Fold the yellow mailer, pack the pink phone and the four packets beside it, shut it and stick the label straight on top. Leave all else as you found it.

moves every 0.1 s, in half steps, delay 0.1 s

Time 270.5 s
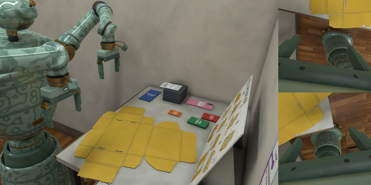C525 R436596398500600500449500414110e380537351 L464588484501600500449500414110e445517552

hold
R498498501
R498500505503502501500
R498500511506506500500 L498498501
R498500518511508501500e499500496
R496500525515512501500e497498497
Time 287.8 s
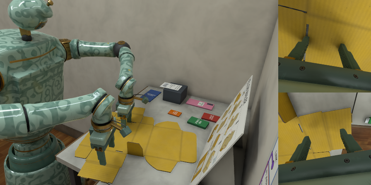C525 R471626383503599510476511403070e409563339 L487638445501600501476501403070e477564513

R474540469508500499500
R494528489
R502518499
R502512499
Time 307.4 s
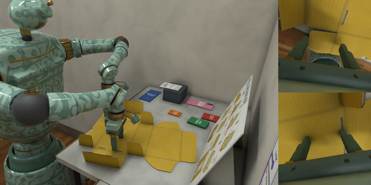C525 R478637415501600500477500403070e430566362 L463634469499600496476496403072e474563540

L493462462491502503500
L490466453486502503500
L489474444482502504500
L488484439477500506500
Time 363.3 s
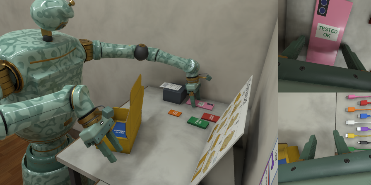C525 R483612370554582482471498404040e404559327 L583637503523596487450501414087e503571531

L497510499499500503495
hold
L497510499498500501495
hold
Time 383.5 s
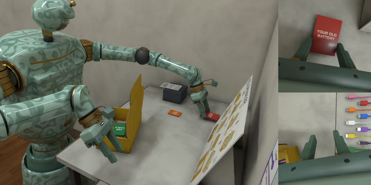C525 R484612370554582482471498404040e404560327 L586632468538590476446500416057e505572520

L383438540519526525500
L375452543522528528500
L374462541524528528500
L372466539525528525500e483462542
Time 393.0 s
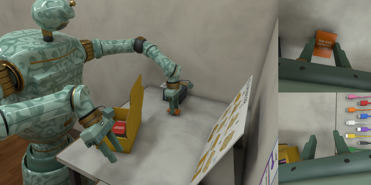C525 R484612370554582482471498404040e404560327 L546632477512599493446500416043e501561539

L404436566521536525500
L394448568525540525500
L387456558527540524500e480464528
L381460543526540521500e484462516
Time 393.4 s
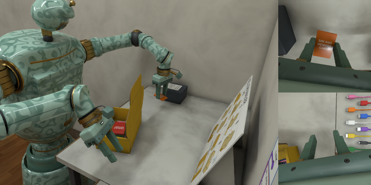C525 R483612370554582482471498404040e404560327 L527619489496600505427501432042e496554549

L379464518520540516500e492464501
L380468495517538511500
L383474468510534505500
L390482444503532503500
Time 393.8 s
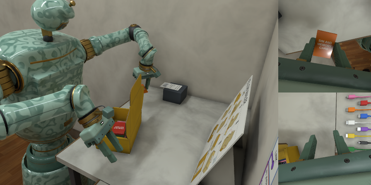C525 R483612370554582482471498404040e404560327 L502611493490597523410501456042e493546550

L408490422494530500500
L426500401485528499500
L446508385477528500500
L464514375472528499500
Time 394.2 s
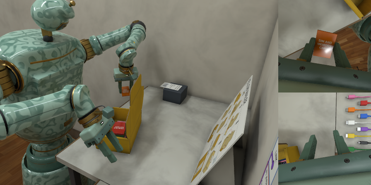C525 R483612370554582482471498404040e404560327 L482609477496598522402501478042e499540533

L480518367468524498500
L490522366464522500500
L498522365462522500500
L504520374462520500500
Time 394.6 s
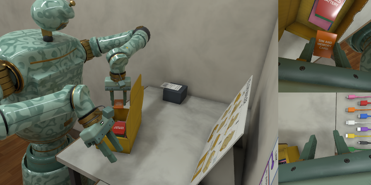C525 R483612370554582482471498404040e404560327 L477613449500600502400500497042e503547514

L503510423475512500500
L501502472
L501498496
hold
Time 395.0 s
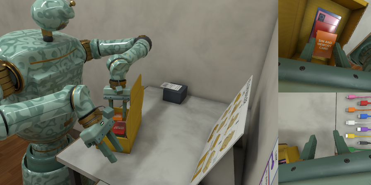C525 R483612370554582482471498404040e404560327 L478616432499599485400500507042e504555507

L499506498
L498536501
L498566501e503554497
L498558501
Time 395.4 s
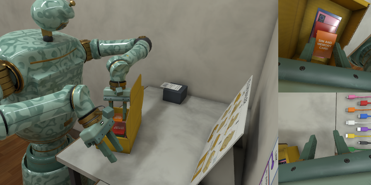C525 R483612370554582482471498404040e404560327 L478619431499599485400500507042e505557507

L500532500
L498514501
L498508501500500500510
L498504501500500500509
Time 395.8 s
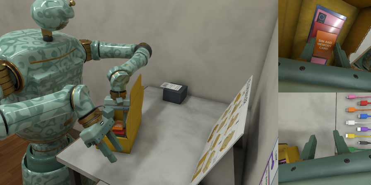C525 R483612370554582482471498404040e404559327 L478628431499599485400500507042e505565506

hold
hold
hold
hold
L500476500
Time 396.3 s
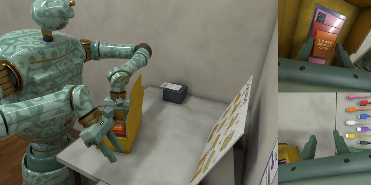C525 R483612370554582482471498404040e404559327 L478629431499599485400500507051e505565506

L501452502
L498432505504502499500
L495426516508506499500
L497442546515512499500
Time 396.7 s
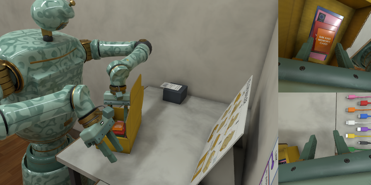C525 R483612370554582482471498404040e404559327 L478620432499599485400500507051e505558507

L497466573520518497500
L499484558514514497500
hold
hold
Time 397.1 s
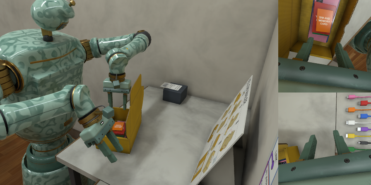C525 R483612370554582482471498404040e404559327 L478611443500600495401501517051e504549512

L500500500503500501500
hold
hold
hold
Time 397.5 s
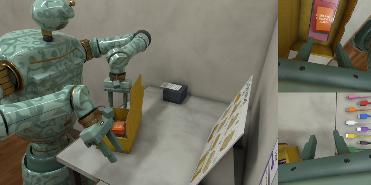C525 R483612370554582482471498404040e404559327 L478611443499600497401500517051e504549512

R498492501 L498492501
R498480501e494496502 L498482501499500498500e492478503
R498468501e491488505 L498470501e487460505
R496460501499500498500e492476507 L496462501e483450506
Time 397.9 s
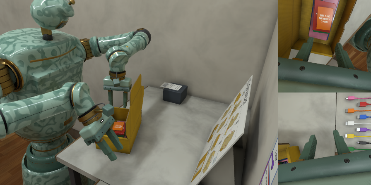C525 R483609370554582482471498404040e403559328 L478609443500600496401500517051e503547512

R498454501e492470507 L497456503e483448506
R500448500e492466507 L500448500e483446506
R498452501e492468507 L500452500e485452505
R498462501e494470506 L498462501e487460505
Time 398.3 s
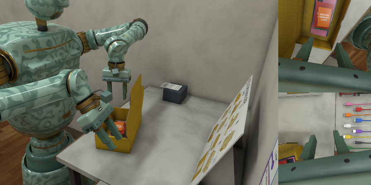C525 R483598370554582482471498404040e401553329 L477598443500600496401501517051e499536513

R500470500e494474506 L498470501e489466504
R500466500e494472506 L500466500e489464504
R498464501e494470506 L500464500e489464504
R498464501e494472506 L498466501e489464504
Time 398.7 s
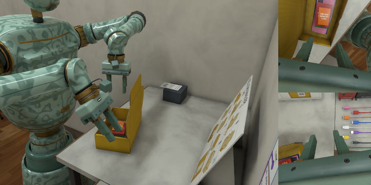C525 R483591370554582482471498404040e400546330 L477591443500600496401501517051e497527514

R500464500e494470508 L498466501e489464504
R500460500e494464508 L500460500e489460504
R499460503e494464508 L498460501e489460504
R498460501e494464508 L498460501e488458502
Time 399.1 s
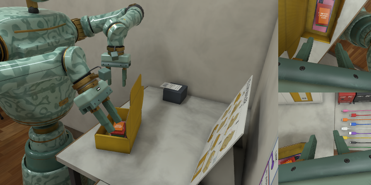C525 R483584370554582482471498404040e398539332 L477584443500600496401501517051e494519515

R500458500e494464506 L500458500e488456502
R498462501e496468506 L500460500e491458503
R498468501e496472506 L500468500e492468503
R500468500e496472506 L500468500e492468503
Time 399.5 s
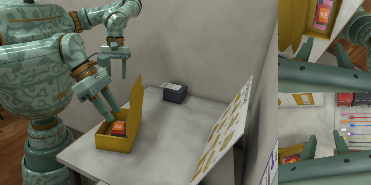C525 R483574370554582482471498404040e397532333 L477574443500600496401500517051e491510515

R500464500e496470506 L498464501e490464501
R498464501e496470506 L498464501e492464501
R498466501e496470506 L500464500e492466501
R500464500e498470507 L500464500e492464503
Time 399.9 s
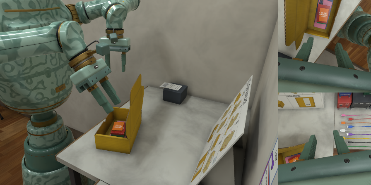C525 R483567370554582482471498404040e396525335 L477567443500600496401501517051e490502515

R500466500e498474507 L500466500e492466503
R500470500e498476507 L500470500e494468500
R500478500e498480507 L501478502e496474499
R500488500500500500500e499492504 L501488502e500482500
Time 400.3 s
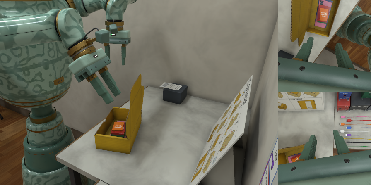C525 R483560370554582482471498404040e396519336 L478560443500600496401501517051e488495515

Re501504504 L498496501501500502500
hold
R500498500500500500500
hold
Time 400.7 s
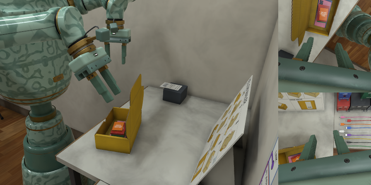C525 R483560370554582482471498404040e395519337 L478560443499600497401500517051e488493515

hold
Le504514505
Re500502500 Le508540506
Le511554507
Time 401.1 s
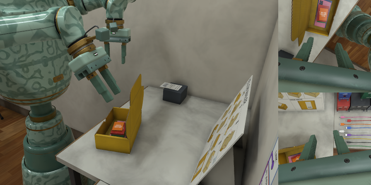C525 R483560370554582482471498404040e395519337 L477559443499600497401500517051e488494515

Le509562501
L500500500e506562500
Le503544497
hold
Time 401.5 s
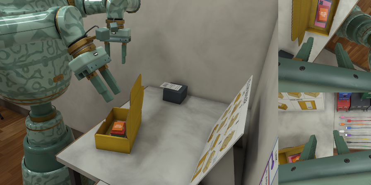C525 R483559370554582482471498404040e395519337 L478559443499600497401499517051e490507516

hold
hold
hold
R491514518496476514500 L519526542499502498495
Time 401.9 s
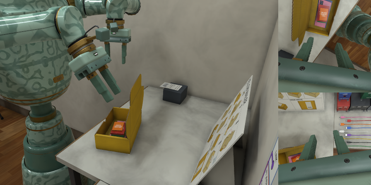C525 R483560370554582482471498404040e395519337 L478560443499600497401500517051e490509516

R484528535493450528500 L539554582501502497491
R484532546492440532500 L545566601504502499500
R483530544492440532500 L547566594504504499496
R481532538492442532500 L553562569500504500500
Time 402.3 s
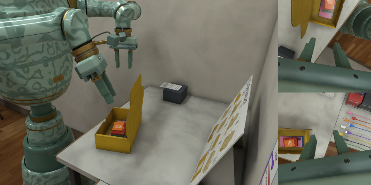C525 R481566377541591494507490401040e398520338 L485571460500600498402500519038e489516530

R480532534492442532500 L564558539496502501496
R481532536492442532500 L580556500492500501500
R481532536492442532500 L588552472487500500500
R488532532493440530500 L557532474
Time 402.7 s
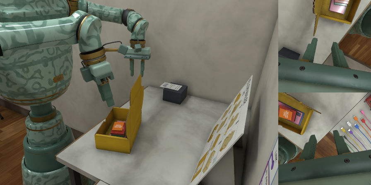C525 R476573385519598501551491415040e405520342 L501584465499600494402500521034e486526540

R501530527496440525497 L520508489
R522530522499438515500
R543534515502436506500
R564538508506436500500
